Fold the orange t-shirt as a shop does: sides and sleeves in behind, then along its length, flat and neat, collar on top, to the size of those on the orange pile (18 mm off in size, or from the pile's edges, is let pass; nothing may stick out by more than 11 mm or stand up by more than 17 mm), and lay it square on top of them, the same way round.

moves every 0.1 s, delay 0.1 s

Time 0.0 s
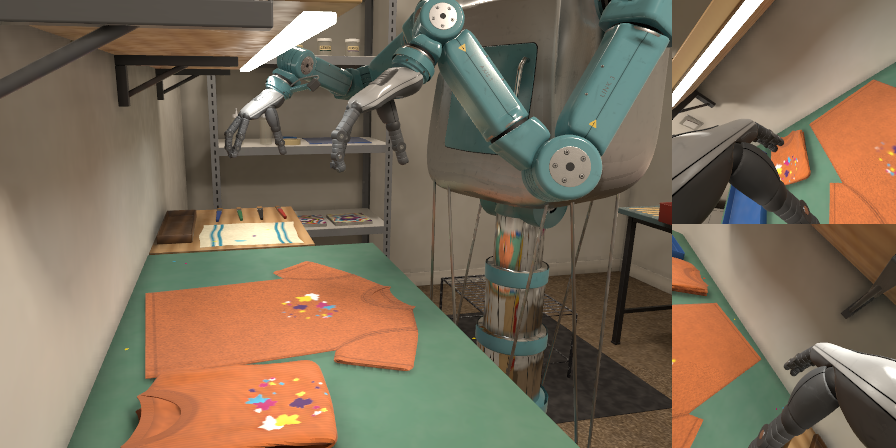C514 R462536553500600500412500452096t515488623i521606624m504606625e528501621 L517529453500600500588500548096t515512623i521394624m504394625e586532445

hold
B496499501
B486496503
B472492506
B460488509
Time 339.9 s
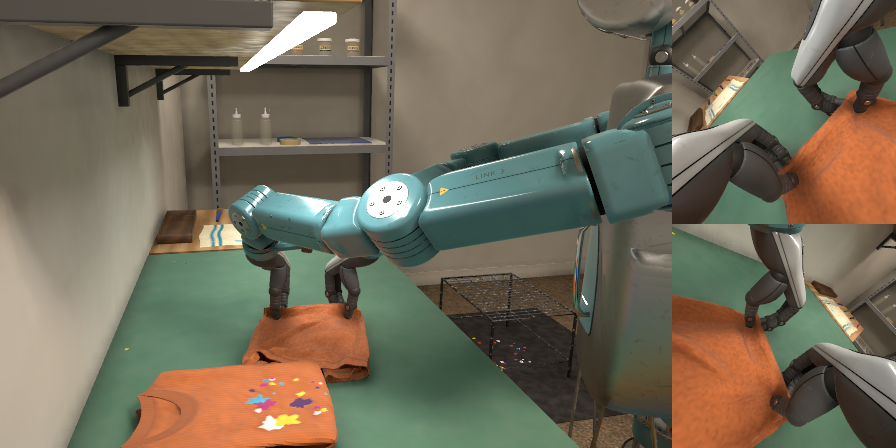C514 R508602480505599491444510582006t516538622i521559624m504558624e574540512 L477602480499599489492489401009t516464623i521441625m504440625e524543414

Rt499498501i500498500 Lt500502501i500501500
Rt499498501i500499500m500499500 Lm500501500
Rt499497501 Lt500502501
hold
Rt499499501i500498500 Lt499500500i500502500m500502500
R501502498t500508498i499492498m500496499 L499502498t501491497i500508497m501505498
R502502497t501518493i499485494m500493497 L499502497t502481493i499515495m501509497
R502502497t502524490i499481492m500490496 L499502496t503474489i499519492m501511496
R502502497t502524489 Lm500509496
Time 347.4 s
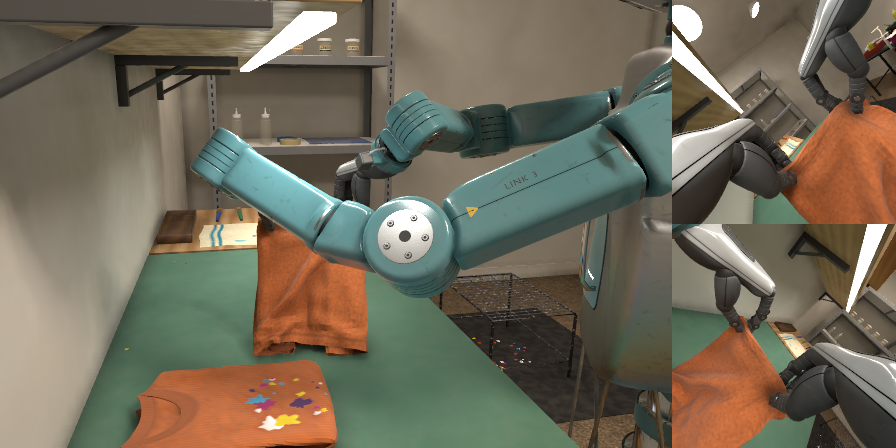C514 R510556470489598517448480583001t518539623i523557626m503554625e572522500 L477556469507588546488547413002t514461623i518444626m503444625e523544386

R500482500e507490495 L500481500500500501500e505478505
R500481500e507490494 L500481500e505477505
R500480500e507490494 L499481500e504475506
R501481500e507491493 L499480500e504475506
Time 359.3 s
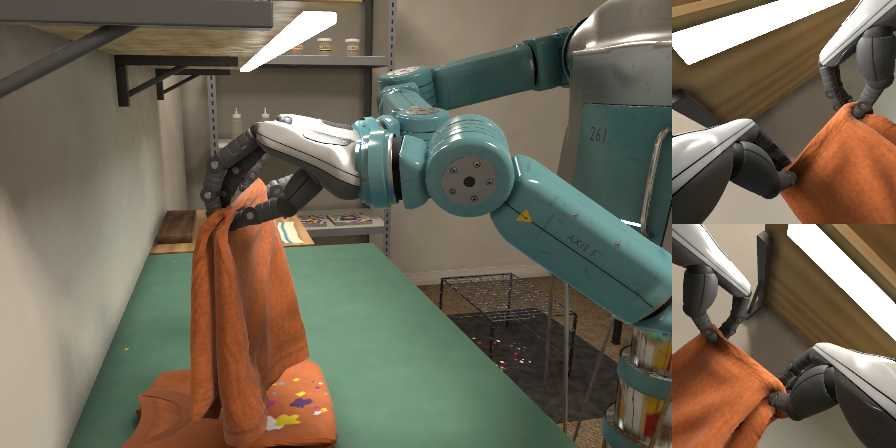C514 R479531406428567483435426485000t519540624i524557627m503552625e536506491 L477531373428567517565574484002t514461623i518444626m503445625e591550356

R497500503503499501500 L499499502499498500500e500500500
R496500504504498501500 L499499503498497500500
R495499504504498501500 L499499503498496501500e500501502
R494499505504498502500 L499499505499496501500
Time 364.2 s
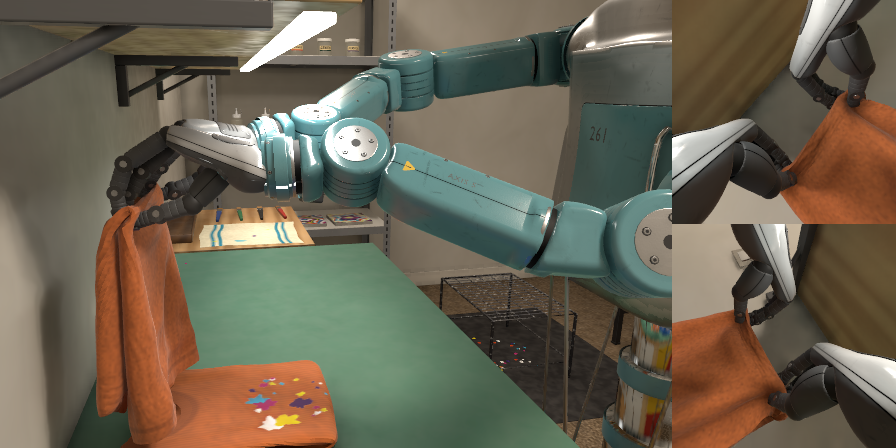C514 R447533412423563492450432446000t519540624i524557627m503552625e535499488 L452533379424564485565576493002t514461623i518444626m503445625e572537365

R486503499 L487503497
R487504499500500501500 L489504497
R489504499 L490504497
R490504499 L490505496500500501500
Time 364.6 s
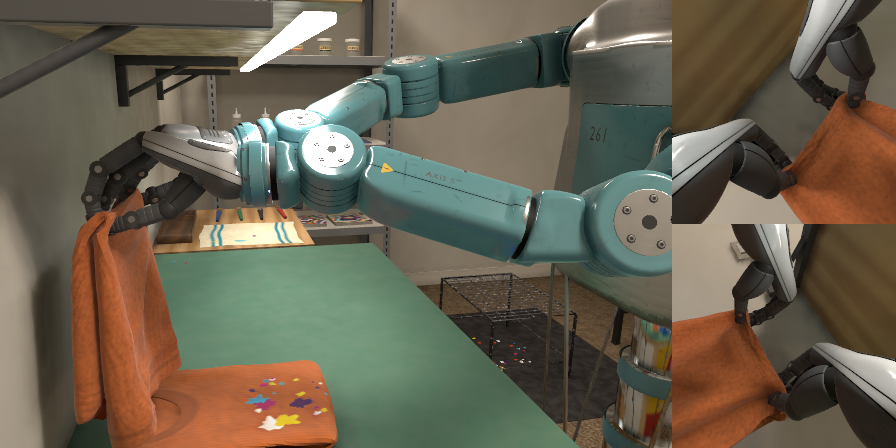C514 R441534411422562492451432446000t519540624i524557627m503552625e536502482 L446534378424563485564576493002t514461623i518444626m503445625e569533368

R490505500 L491505497
R492505500500500501500 L493506497
R493504500 L494505498
R494504501 L494504498e495493502
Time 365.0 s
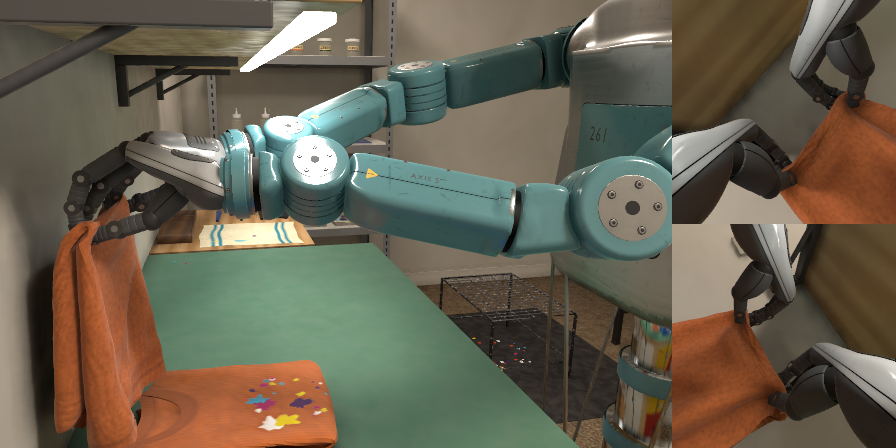C514 R437536410422562492451431446000t519540624i524557627m503552625e538504475 L443536377423562485564577493002t514461623i518444626m503445625e566530371

R495504501 L495504498e496494500
R496504500 L497504497e497495501
R496503501 L498504498e498496502
R498502501 Le499498501
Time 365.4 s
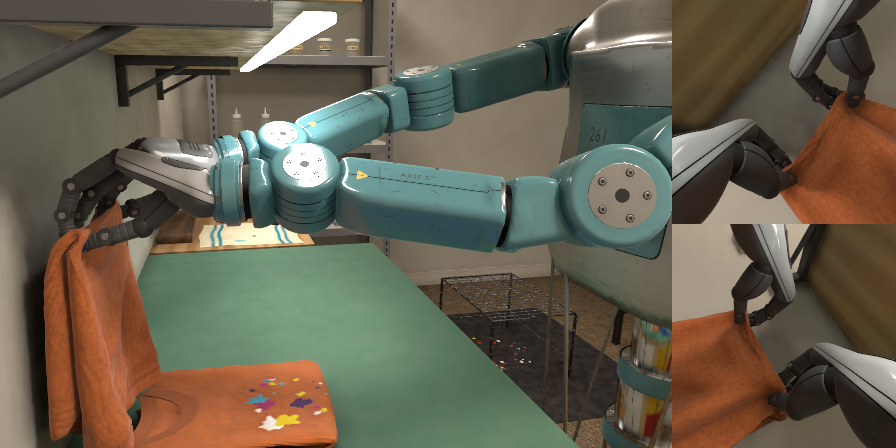C514 R435538410422561492452431446000t519540624i524557627m503552625e540506470 L440538377423562485564577492002t514461623i518444626m503445625e564528372

hold
hold
hold
hold
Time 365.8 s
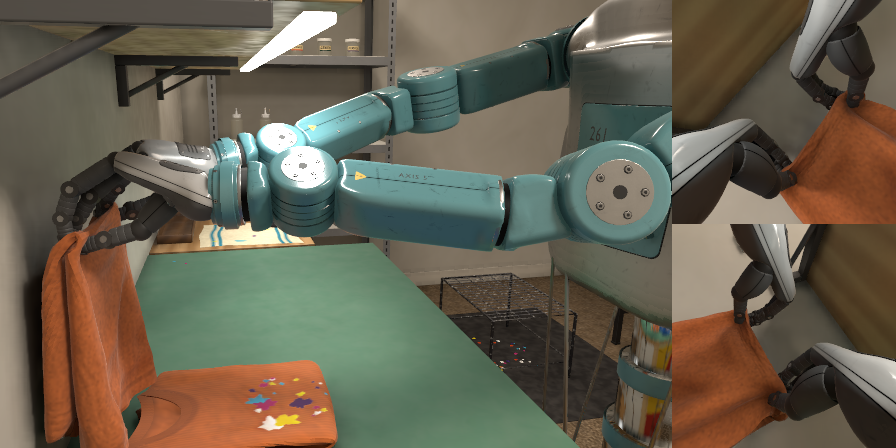C514 R435538410422561492452431446000t519540624i524557627m503552625e541507468 L440538377423562485564577493002t514461623i518444626m503445625e564527372

hold
hold
hold
hold
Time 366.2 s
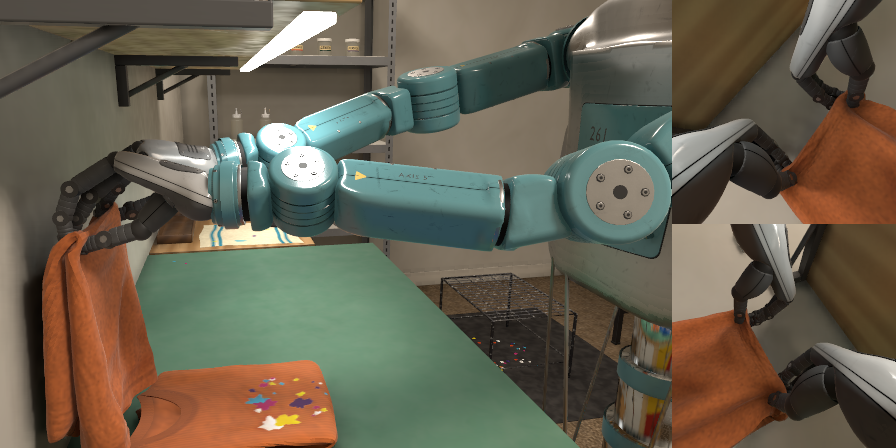C514 R435538410422561492452431446000t519540624i524557627m503552625e541507468 L440538377423562485564577493002t514461623i518444626m503445625e564527372

hold
R499502502 L500502499
R500503502 L500504499e500500499
R500504502 L500505499e500501498
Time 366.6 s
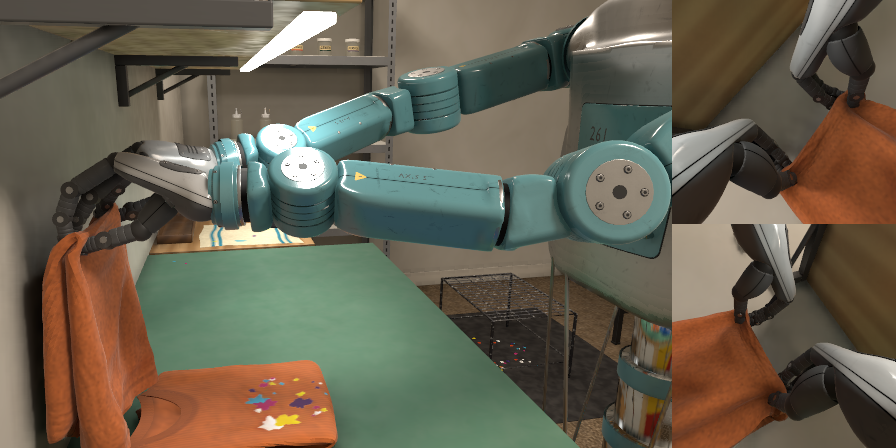C514 R435539410422561492452431446000t519540624i524557627m503552625e541507467 L440539377423562485564577493002t514461623i518444626m503445625e564527372

R500505502 L501504498e501501498
R501506501 L502505498e501502498
R501505501 L502506499e502502498
R501506502 L502507499e502503498
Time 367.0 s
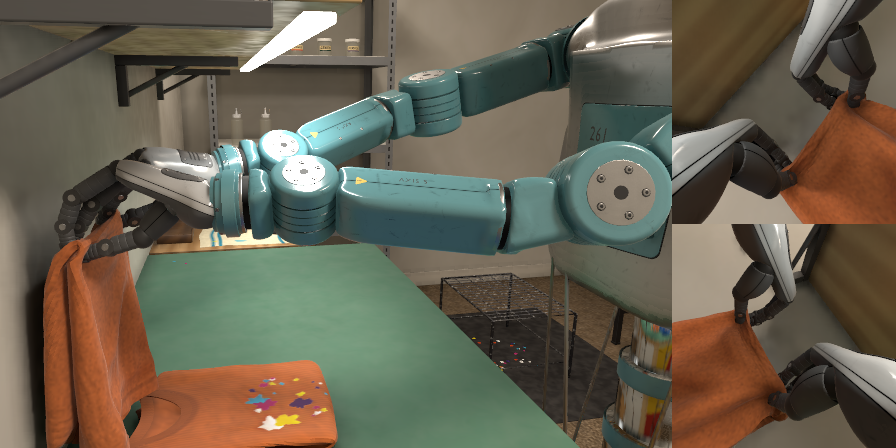C514 R435541410422561492452431446000t519540624i524557627m503552625e541508467 L441541377423562485564577493002t514461623i518444626m503445625e564527372

R502507502 L503507499e503504498
R503507502 L504507499e503505498
R503507502 L504507499e504505497
R505507503500501501500 L505507499500500501500e505507496
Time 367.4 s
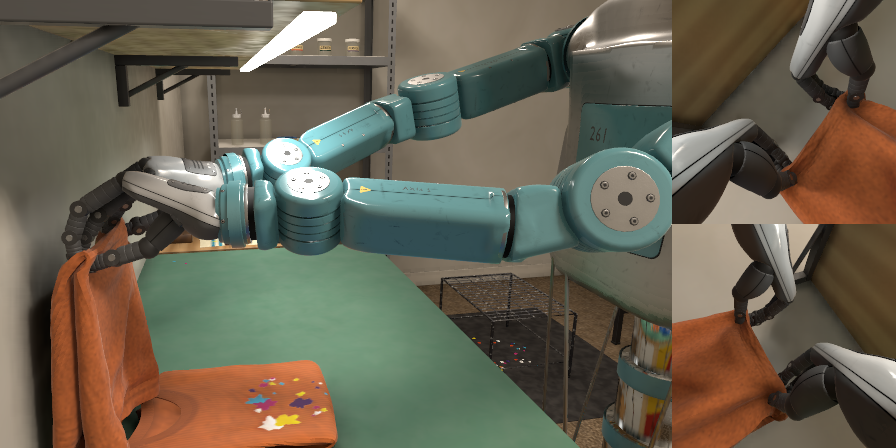C514 R436544410422561492452431446000t519540624i524557627m503552625e541509468 L442543377423562485564577493002t514461623i518444626m503445625e565529371

R507507503 L507508500e507510495
R509507503500500501500 L510508501e510513494
R511507503 L512508501e511514494
R512508504 L513508500500499501500e512514494
